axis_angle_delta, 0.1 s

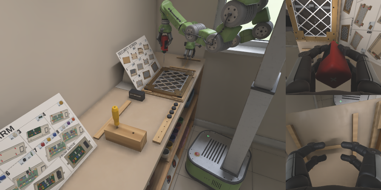R 460 -196 69, 0 0 -100, -10 100 0, 36, tips 18 -26 131, 18 26 131, -18 26 131, -18 -26 131. L 578 12 227, -1 1 -100, 98 21 -1, 20, tips 20 18 145, 18 -18 144, -18 -17 145, -18 18 144. Base. Camera -119 1158 676, 52 -64 -56, -79 -61 -3

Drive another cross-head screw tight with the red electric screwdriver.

right position: 0.0 0.0 0.0; gripper: 3.6; thumb: 0.0 0.0 0.1; index: 0.0 0.0 0.0; middle: 0.0 0.0 0.0; ring: 0.0 0.0 0.0
left position: 0.2 -0.7 -0.9; rotation: -0.69 -0.72 0.03 0.5; gripper: 0.5; thumb: -0.2 -2.2 -1.1; index: 0.2 3.2 -1.7; middle: 0.2 3.2 -1.8; ring: 0.2 -3.1 -1.7
